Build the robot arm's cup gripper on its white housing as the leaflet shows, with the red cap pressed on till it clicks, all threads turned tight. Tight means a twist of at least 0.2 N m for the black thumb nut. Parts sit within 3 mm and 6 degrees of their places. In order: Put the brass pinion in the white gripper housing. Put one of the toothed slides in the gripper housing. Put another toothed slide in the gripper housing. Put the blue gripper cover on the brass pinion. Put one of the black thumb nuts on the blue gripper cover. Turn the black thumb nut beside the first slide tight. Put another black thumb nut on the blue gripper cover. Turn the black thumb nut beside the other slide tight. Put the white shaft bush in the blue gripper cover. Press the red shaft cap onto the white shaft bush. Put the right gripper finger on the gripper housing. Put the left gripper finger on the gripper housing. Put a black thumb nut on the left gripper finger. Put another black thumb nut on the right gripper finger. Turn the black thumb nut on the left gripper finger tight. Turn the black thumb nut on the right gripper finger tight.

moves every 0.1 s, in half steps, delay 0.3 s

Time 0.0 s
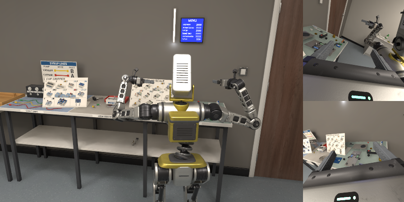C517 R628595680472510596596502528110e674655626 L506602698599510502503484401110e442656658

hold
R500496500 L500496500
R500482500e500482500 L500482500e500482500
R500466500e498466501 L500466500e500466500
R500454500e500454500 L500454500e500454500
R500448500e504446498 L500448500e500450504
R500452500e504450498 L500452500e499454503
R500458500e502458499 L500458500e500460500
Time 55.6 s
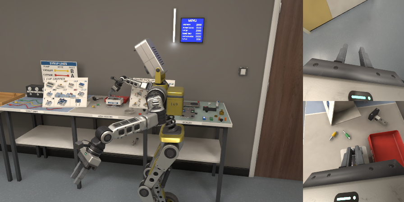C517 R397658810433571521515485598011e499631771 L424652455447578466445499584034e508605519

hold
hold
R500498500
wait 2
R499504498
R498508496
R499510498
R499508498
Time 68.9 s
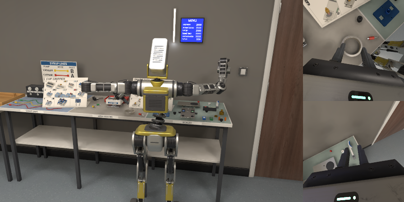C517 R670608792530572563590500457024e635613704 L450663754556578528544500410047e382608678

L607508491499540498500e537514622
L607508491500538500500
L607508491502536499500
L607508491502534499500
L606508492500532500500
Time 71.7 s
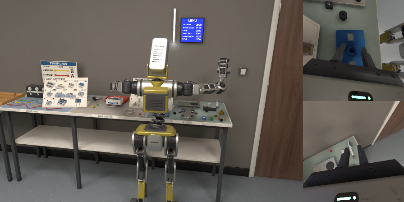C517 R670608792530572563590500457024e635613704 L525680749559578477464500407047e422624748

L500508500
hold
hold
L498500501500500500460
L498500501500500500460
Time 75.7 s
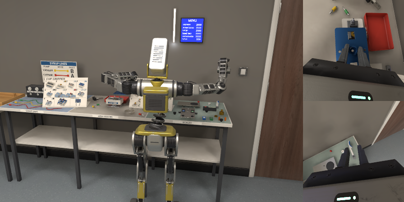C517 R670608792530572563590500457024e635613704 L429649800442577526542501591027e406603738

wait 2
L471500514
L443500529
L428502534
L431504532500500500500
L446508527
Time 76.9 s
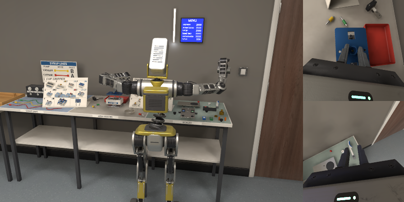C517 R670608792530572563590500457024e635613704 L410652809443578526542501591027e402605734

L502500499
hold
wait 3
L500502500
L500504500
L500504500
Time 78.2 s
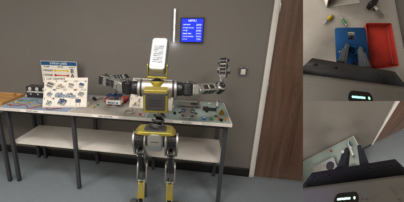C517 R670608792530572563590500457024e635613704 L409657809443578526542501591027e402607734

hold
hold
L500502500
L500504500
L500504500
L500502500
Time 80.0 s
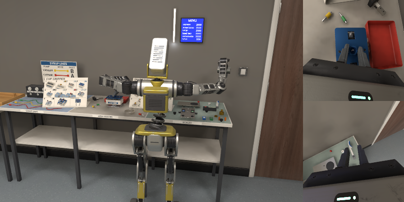C517 R670608792530572563590500457024e635613704 L409661809443578526542501591027e402608734

L501506502
L501506502e503494501
L501504502
L500500500
L501502497
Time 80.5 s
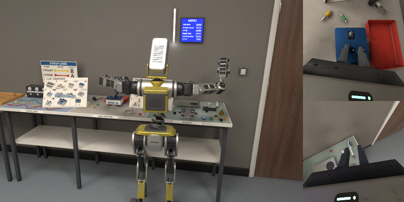C517 R670608792530572563590500457024e635613704 L409663809443578526542501591027e402609735

hold
hold
L498502496
hold
L500502496
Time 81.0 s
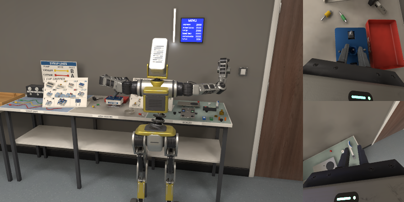C517 R670608792530572563590500457024e635613704 L409664809442577526542501591027e402608735

L501504497
L499506498
L499506498
L499506498
L499508498
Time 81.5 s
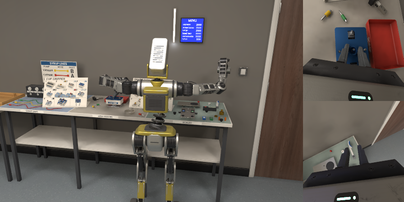C517 R670608792530572563590500457024e635613704 L409664809442577527542500591027e402608734

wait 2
L500506500
L499504503
L500502504
L501500506
L500498504
L500498500
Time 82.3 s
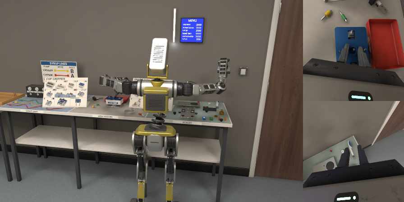C517 R670608792530572563590500457024e635613704 L409664809442577526542501591027e403609735

hold
L499498498
hold
L500498496
hold
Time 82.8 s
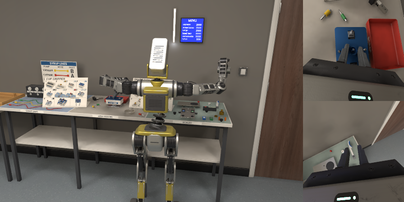C517 R670608792530572563590500457024e635613704 L409665809443578526542501591027e403609735

L500498496
hold
L501500497
hold
L502500499
hold
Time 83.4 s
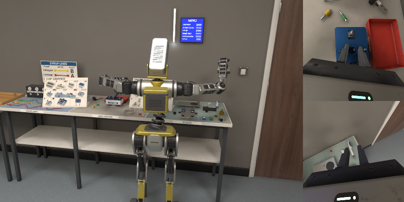C517 R670608792530572563590500457024e635613704 L409664809443578527542500591027e402609734

L503500501
hold
L502500504
hold
L502498504
L499498503
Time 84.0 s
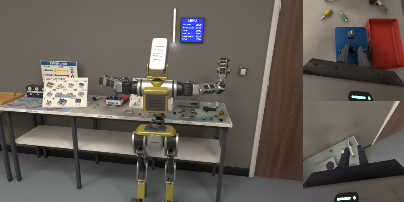C517 R670608792530572563590500457024e635613704 L409665809443578526542501591027e402609735

L497498504
hold
L498498501
L497500499
hold
L498500496
hold
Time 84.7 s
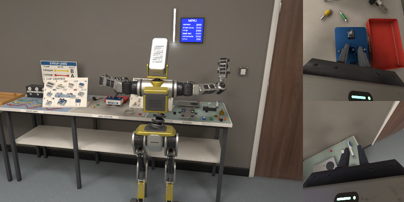C517 R670608792530572563590500457024e635613704 L409665809443578526542501591027e403609735

L498498496
hold
L502502499
L503504501
hold
hold
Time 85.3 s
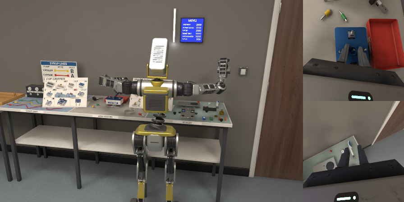C517 R670608792530572563590500457024e635613704 L409665809443578526542500591027e402609734

hold
L500500500498500501512
hold
hold
hold
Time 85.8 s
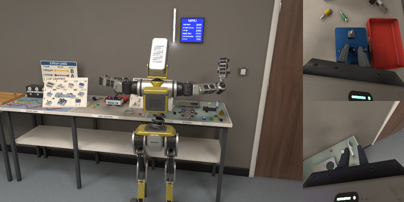C517 R670608792530572563590500457024e635613704 L409665809443578526542500591027e402609735

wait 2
L500476500
L505452497
L535448485498500496500
L569460472497502495500
L589482464496504493500
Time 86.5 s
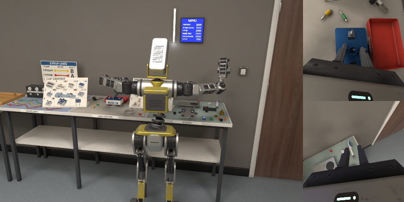C517 R670608792530572563590500457024e635613704 L409663809443578526542501591039e402608735

L597500461496506491500e517496516
L602512458495506489500e524494521
L602512458494506487508
L602512458492506488500
L602510458491508487500
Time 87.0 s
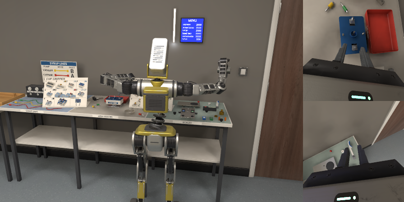C517 R670608792530572563590500457024e635613704 L427656802448581526545501589039e405605737

L602512458491508487500
L601512456491508487500
L603512455491508487500
L604510457490508485500e552490528
L602510458490508485500e555480526
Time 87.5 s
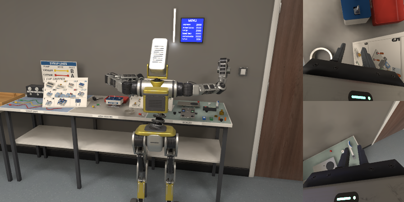C517 R670608792530572563590500457024e635613704 L455658791459588523551501586047e414606744

L602510458490508485500e557490525
L601510456490510485500e556506523
L601510456488510486500
L603510455489508487500
L604510457489508487500
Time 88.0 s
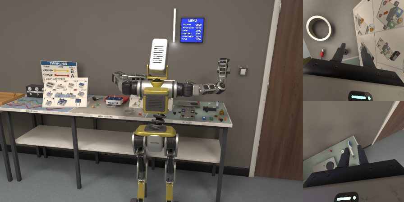C517 R670608792530572563590500457024e635613704 L483661780473594518557501582047e428605752

L602510458491508487500
L601510456491508487500
L601510456489508487500
L601510456490508489500
L601508456491506491500
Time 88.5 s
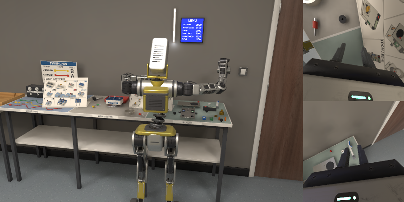C517 R670608792530572563590500457024e635613704 L511664768486598511564501577047e447609757

L601508456493506490500
L597512458493506490500
L590518461494504492500
L564532472496504496500
L537542484498502496500
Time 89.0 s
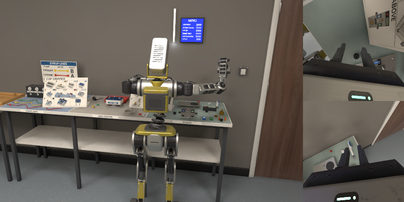C517 R670608792530572563590500457024e635613704 L539666757495600503569501573047e469613757

L515530495
hold
hold
hold
L499518503
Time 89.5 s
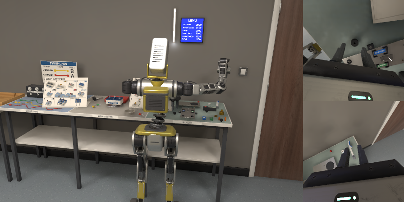C517 R670608792530572563590500457024e635613704 L554674750499600499571501571047e482618753

L499536507502502499500
L498540505
L499534503
L501526502
L500520500
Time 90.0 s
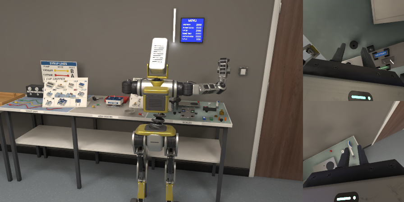C517 R670608792530572563590500457024e635613704 L554679751500600500571500570047e482620753

hold
hold
L500500500
L500500500500500500460
L500500500500500500460
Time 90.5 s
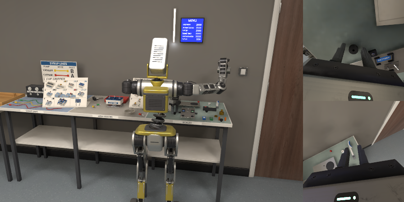C517 R670608792530572563590500457024e635613704 L554684751500600500571500570047e482623752

L500500500500500500471
hold
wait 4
L500474500
L496448502500498500500
L471436510500492500500
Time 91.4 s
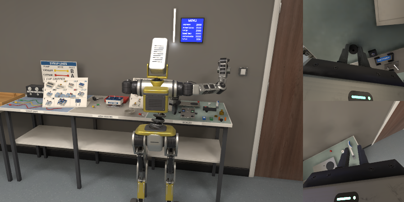C517 R670608792530572563590500457024e635613704 L554684751500600500571500570025e482623752

L441438521500484500500
L417450531500478500500
L407464533498474501500
L403472533498470501500
L401474534498468501500
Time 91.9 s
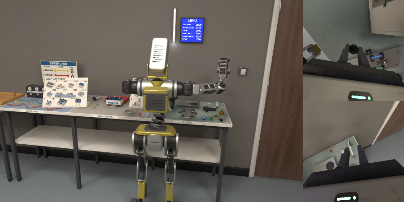C517 R670608792530572563590500457024e635613704 L545671754501600501565499576025e475617755

L401474534498466501500
L403474533500464500500
L404476532501464502500
L409478532499464503500
L412480531498464501500
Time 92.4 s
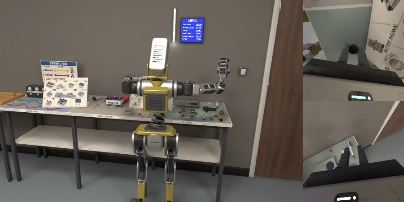C517 R670608792530572563590500457024e635613704 L519663763501600500540500591025e449613758

L414482530500464500500
L414484530500464500500
L414486530499464503500
L415486531499464503500
L415486531500464500500
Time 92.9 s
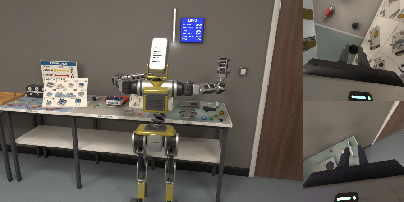C517 R670608792530572563590500457024e635613704 L494657771501600500508499600025e427610752

L414488530500464500500
L414490530500464500500
L414492530500464500500
L412494531501466502500
L409494532501464502500
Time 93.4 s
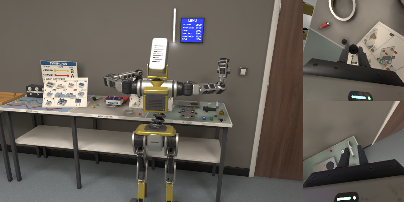C517 R670608792530572563590500457024e635613704 L471654779500600500474500596025e411609742

L405496534500464500500e470490466
L401496534500464500500
L399496535501466502500
L399498535501468502500
L399498535500470500500
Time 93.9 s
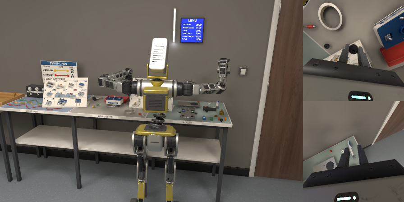C517 R670608792530572563590500457024e635613704 L446652787500600500443500582025e401608733

L401500534500472500500
L407502533501476502500
L426514526501482502500
L447526520501488502500
L472532512501492502500
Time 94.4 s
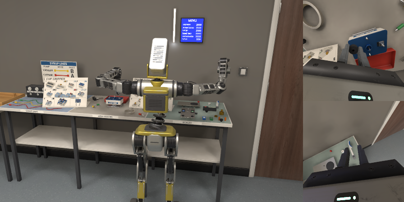C517 R670608792530572563590500457024e635613704 L418652796501600500422501563025e397608728

L493530504
L500520500
hold
hold
hold
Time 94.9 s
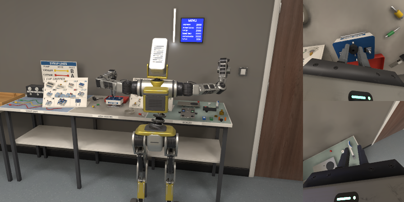C517 R670608792530572563590500457024e635613704 L409658799500600500417500556025e397610728

L502500499
L501502497
L501504497
L501506497
L500508500
L500508500
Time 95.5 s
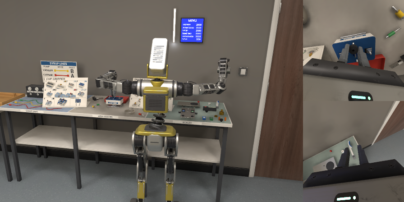C517 R670608792530572563590500457024e635613704 L409659799500600500417500556025e397610728

L500510500
L500510500
hold
hold
hold
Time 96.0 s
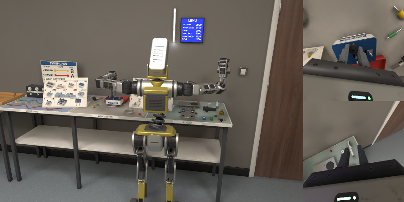C517 R670608792530572563590500457024e635613704 L409662798500600500417500556025e396611727

L500502500
L500504500
L500506500
hold
L500504500
L500506500
L500506500
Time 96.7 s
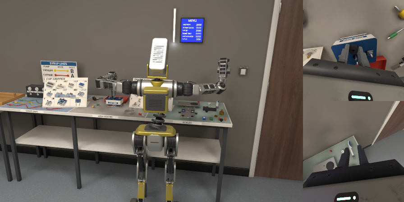C517 R670608792530572563590500457024e635613704 L409663798500600500417500556025e396611727

L500506500
hold
hold
L500502500499544498500
L500502500499590498500
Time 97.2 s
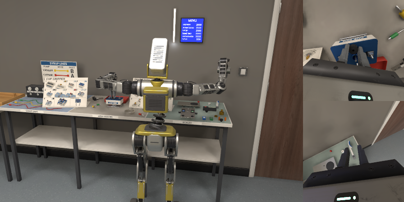C517 R670608792530572563590500457024e635613704 L409664798500600500417500556025e396612727

L502502499500608500500
L502502499500608500500
L502502499498608501500e501494502
L502502499498610501500
L502502499500610500500
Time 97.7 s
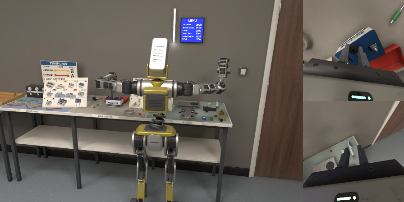C517 R670608792530572563590500457024e635613704 L408664799500600500456500590025e396612727

L501502497498610501500
L501502497498608501500
L501502497498608501500
L501502497498608501500
L501502497498610501500
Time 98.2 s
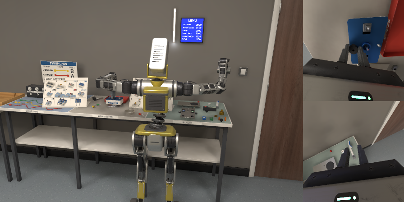C517 R670608792530572563590500457024e635613704 L409664799499600500553500585025e396611728

L500502496498610501500
L500502496498608501500
L500500496498608501500e498492501
L498500496498608501500
L498500496498610501500
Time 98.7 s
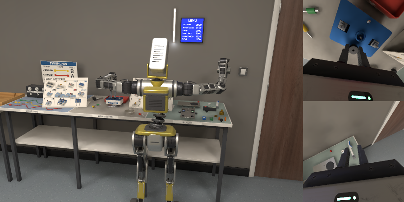C517 R670608792530572563590500457024e635613704 L409664799500600501600500500025e396612728

L498500496499610503500
L498500496499608503500
L498500496501608502500
L496500497501608502500
L497500499501608502500
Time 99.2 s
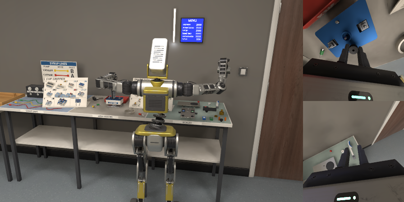C517 R670608792530572563590500457024e635613704 L409664799500600500552500415025e396611728

L497500499501608502500
L497500499501608502500
L497500499500608500500e498496496
L497500499500610500500
L498500501500610500500
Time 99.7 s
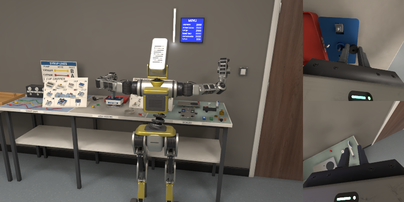C517 R670608792530572563590500457024e635613704 L409664799500600500456500410025e396612727

L498500501500602500511
L498500501500564500500
L500500500
hold
L502500499500492500500
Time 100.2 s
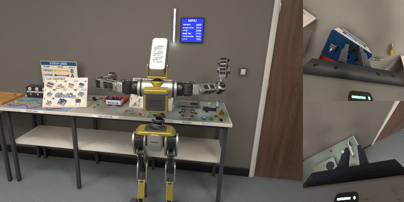C517 R670608792530572563590500457024e635613704 L409664798500600500401500488036e396611727

L500500500500454500500
L500500500500414500500
L500500500500394500500
L501500502501390502500e499494498
L501500502501390502500
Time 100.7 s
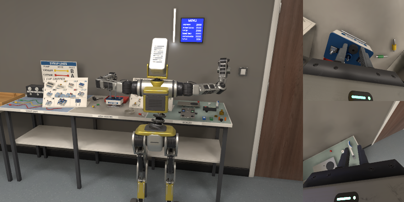C517 R670608792530572563590500457024e635613704 L409664798500600500401500484036e396611727

L500500500502390499500
L499500498502390499500
L500500500500390500500
L500500500500392500500
L500500500500392500500
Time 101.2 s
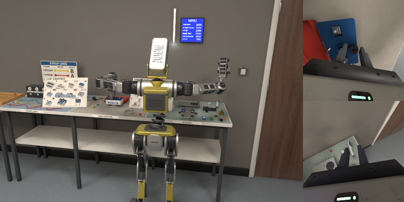C517 R670608792530572563590500457024e635613704 L409664799500600500460500408036e396611727

L500500500500390500500
L500500500500390500500e499496498
L500500500500390500500
L500498500500390500500
L500500500500390500500
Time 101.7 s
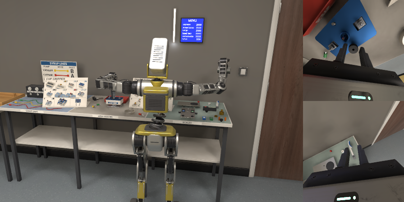C517 R670608792530572563590500457024e635613704 L409664798499600500557500418036e396612728

L500502500501390502500
L500500500501390502500
L500500500500390500500
L500500500502390499500e498494501
L500500500500392500500
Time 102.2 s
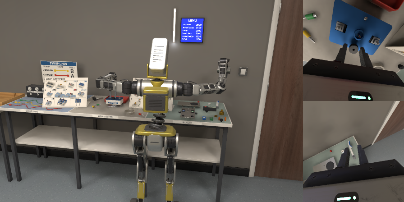C517 R670608792530572563590500457024e635613704 L409664798499600500600501507036e397612728

L500498500500392500500
L500500500500390500500
L500500500500390500500
L500500500500390500500
L500500500500390500500
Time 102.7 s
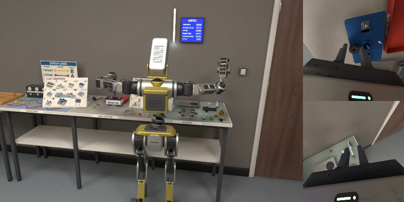C517 R670608792530572563590500457024e635613704 L409664798500600500547500588036e397611728

L500500500500390500500
L500500500500390500500
L500500500500398500500
L500500500500436500500
hold
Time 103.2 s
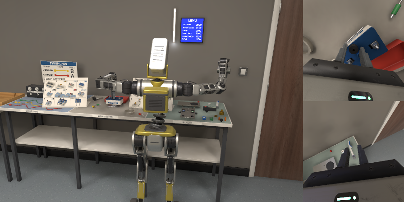C517 R670608792530572563590500457024e635613704 L409664798500600500449500586036e396612728

L500500500500496500500
L500500500500500500464
hold
hold
hold
